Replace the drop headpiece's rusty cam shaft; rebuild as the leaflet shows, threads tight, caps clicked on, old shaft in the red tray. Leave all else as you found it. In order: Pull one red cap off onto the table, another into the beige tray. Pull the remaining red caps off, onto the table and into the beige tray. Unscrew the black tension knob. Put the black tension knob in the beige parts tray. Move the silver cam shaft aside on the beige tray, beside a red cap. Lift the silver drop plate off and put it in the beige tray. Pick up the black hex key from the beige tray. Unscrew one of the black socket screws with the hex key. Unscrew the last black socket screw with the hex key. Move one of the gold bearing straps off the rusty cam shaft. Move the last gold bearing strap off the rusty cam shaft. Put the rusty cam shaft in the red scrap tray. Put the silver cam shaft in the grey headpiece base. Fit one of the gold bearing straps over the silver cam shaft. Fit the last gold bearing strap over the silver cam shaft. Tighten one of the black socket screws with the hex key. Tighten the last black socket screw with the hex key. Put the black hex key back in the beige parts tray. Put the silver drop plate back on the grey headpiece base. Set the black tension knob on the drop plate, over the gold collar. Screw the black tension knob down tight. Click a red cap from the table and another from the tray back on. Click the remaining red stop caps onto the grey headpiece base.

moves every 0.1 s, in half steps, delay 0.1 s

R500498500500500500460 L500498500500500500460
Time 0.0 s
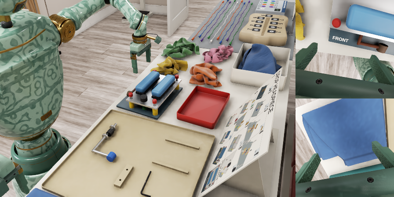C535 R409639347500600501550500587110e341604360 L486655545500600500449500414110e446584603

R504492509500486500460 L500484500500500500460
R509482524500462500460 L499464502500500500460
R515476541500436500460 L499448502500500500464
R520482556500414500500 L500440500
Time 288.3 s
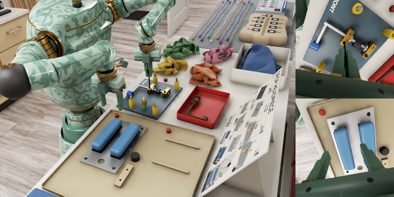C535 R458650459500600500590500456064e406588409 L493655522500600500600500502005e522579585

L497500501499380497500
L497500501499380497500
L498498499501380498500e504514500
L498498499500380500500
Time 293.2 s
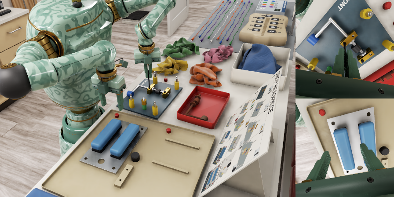C535 R459650459500600500590500456064e406588409 L493657522501600500600499496005e522579584

L501500503500548500500
L501500503499544502500
L499500502502526501500
hold
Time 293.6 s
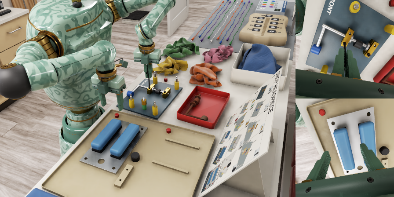C535 R458650459500600500590500456064e406588409 L493657522500600499594500465005e522578584

L499500502500502500500
hold
hold
L500500500503518499500
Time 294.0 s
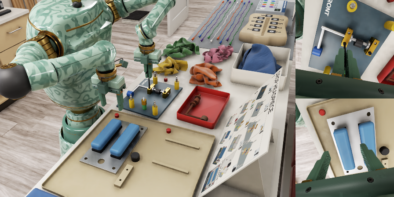C535 R459650459500600500590500456064e406588409 L493657522500600499593500463005e522578584

L500500500503538499500
L499500502500546500500
L501500503499546502500
L502500501499546502500
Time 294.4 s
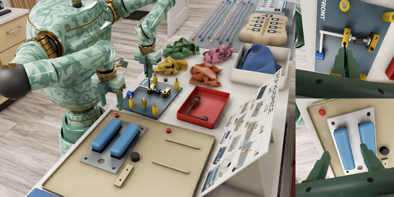C535 R459650459500600500590500456064e406588409 L493657522500600500580499440005e522577584

L500500500502548501500
L500500500500548500500
L500500500500546500500
L500500500500534500500
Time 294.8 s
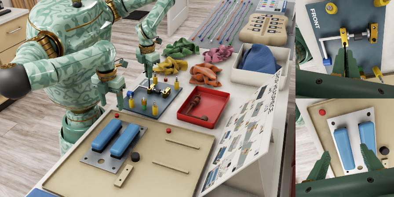C535 R458650459500600500590500456064e406588409 L493657522500600500555500417005e521576583

L500500500500500500500
hold
hold
hold
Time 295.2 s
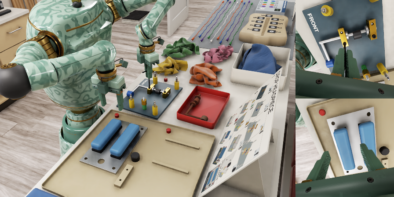C535 R459650459500600500590500456064e406588409 L493657522500600500552500414005e521576583

hold
L499500502500502500500
L499500502500514500500
L500500500500526500500
L500500500500530500500
